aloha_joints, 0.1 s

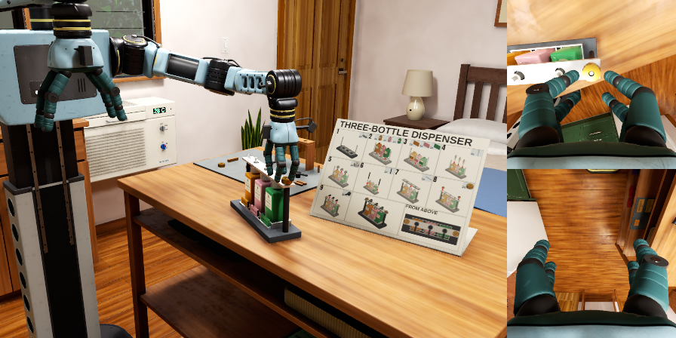R joints 115 21 -101 65 -69 98 133, 555 -126 383, 0 0 -100, 0 100 0, 112, tips 19 -66 131, 19 66 131, -19 66 131, -19 -66 131. L joints 71 43 -63 63 -108 95 -8, 583 349 183, 0 0 -100, 91 -41 0, 33, tips 18 25 131, 19 -25 131, -19 -24 131, -19 24 131. Torso joints 796. Base. Camera 1352 -445 548, -70 64 -31, 67 74 1
[1.242, 0.750, -1.105, 1.094, -1.892, 1.664, -0.145, 0.30, 0.018, 0.025, 0.131, 0.019, -0.025, 0.131, -0.019, -0.024, 0.131, -0.019, 0.024, 0.131, 2.001, 0.372, -1.758, 1.129, -1.201, 1.717, 2.318, 1.00, 0.019, -0.066, 0.131, 0.019, 0.066, 0.131, -0.019, 0.066, 0.131, -0.019, -0.066, 0.131, 0.796, 0.000, 0.000, 0.000]

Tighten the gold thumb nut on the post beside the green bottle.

[1.228, 0.696, -1.076, 1.014, -1.940, 1.647, 0.474, 0.29, 0.018, 0.024, 0.131, 0.019, -0.025, 0.131, -0.019, -0.024, 0.131, -0.019, 0.024, 0.131, 2.001, 0.373, -1.758, 1.129, -1.201, 1.717, 2.318, 1.00, 0.019, -0.066, 0.131, 0.019, 0.066, 0.131, -0.019, 0.066, 0.131, -0.019, -0.066, 0.131, 0.796, 0.000, 0.000, -0.001]
